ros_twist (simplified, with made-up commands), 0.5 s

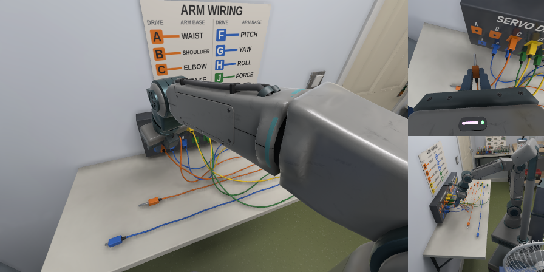R 376 330 150, 35 35 -87, 72 -69 1, 15. Base. Head 6 36. Camera 11 159 463, 81 9 -58, 11 -99 0

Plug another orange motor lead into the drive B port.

twist: {linear: {x: 0.094, y: 0.009, z: -0.029}, angular: {x: 0.00, y: -0.02, z: -0.60}}
gripper: {position: 0.000}
cmd_vel: {linear: {x: 0.000, y: 0.000}, angular: {z: 0.000}}
head: {pan: 0.00, tilt: 0.00}
